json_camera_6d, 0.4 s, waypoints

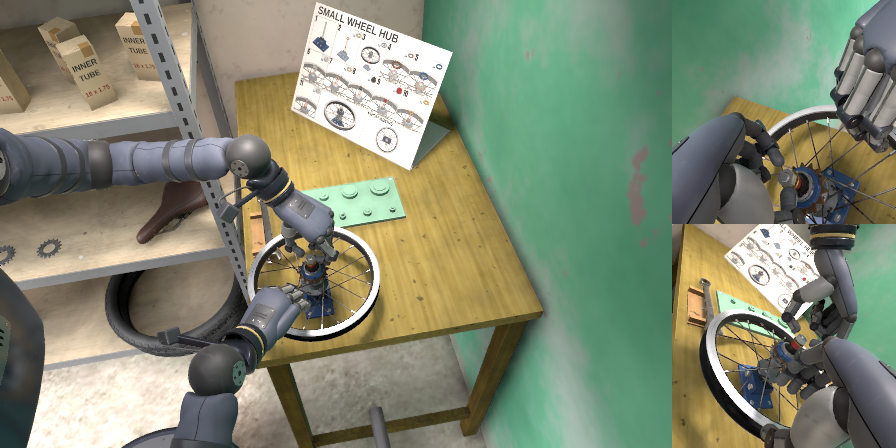R -98 162 887, 19 34 92, 33 -90 27, 40, tips 15 20 124, 21 75 125, 4 74 126, -12 75 122, -27 77 109. L -45 64 940, 5 68 73, -90 -28 33, 12, tips 18 -28 107, 18 -66 108, 6 -43 72, -10 -41 62, -22 -40 56. Base. Camera 897, -6 -63 -77
{"right": {"position": [-0.098, 0.162, 0.887], "rotation": [-0.924, -0.257, 0.283, 0.333, -0.904, 0.269], "gripper": 0.040, "thumb": [0.015, 0.020, 0.124], "index": [0.021, 0.075, 0.125], "middle": [0.004, 0.074, 0.126], "ring": [-0.012, 0.075, 0.122], "little": [-0.027, 0.077, 0.109]}, "left": {"position": [-0.045, 0.064, 0.940], "rotation": [-0.427, 0.675, -0.602, -0.903, -0.281, 0.325], "gripper": 0.012, "thumb": [0.018, -0.028, 0.107], "index": [0.018, -0.066, 0.108], "middle": [0.006, -0.043, 0.072], "ring": [-0.010, -0.041, 0.062], "little": [-0.022, -0.040, 0.056]}, "base": [0.000, 0.000, 0.000]}

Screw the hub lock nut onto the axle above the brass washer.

{"right": {"position": [-0.098, 0.162, 0.887], "rotation": [-0.924, -0.256, 0.283, 0.333, -0.904, 0.268], "gripper": 0.040, "thumb": [0.015, 0.019, 0.124], "index": [0.021, 0.075, 0.125], "middle": [0.004, 0.074, 0.125], "ring": [-0.012, 0.074, 0.121], "little": [-0.027, 0.077, 0.109]}, "left": {"position": [-0.045, 0.063, 0.939], "rotation": [0.390, 0.652, -0.650, -0.914, 0.360, -0.188], "gripper": 0.012, "thumb": [0.017, -0.028, 0.106], "index": [0.017, -0.065, 0.108], "middle": [0.006, -0.043, 0.074], "ring": [-0.010, -0.041, 0.066], "little": [-0.021, -0.039, 0.059]}, "base": [0.000, 0.000, 0.000]}
